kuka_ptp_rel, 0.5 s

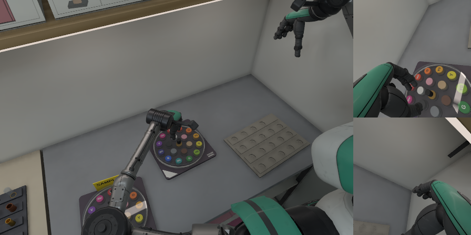R joints 103 22 -42 80 51 -114 36, 570 -133 424, 0 0 -100, 100 0 0, 96, tips 15 -12 123, 21 106 124, 4 106 125, -13 107 122, -28 104 102. L joints 87 74 -77 109 82 -54 8, 539 266 128, 3 -2 -100, -88 47 -3, 32, tips 15 -23 125, 23 -71 126, 6 -70 125, -10 -41 65, -22 -40 58. Torso joints 226. Base. Camera -14 377 821, 66 -14 -73, -24 -97 -3

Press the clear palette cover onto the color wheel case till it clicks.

R: PTP_REL {A1 0.00, A2 0.00, A3 -0.01, A4 -0.06, A5 -0.01, A6 0.04, A7 -0.04}
L: PTP_REL {A1 2.17, A2 4.19, A3 3.12, A4 1.79, A5 4.89, A6 -5.52, A7 -2.91}
L: SET_ring({ring_x 0.0, ring_y 1.1, ring_z -0.5})
L: SET_little({little_x -0.4, little_y 1.1, little_z 0.8})
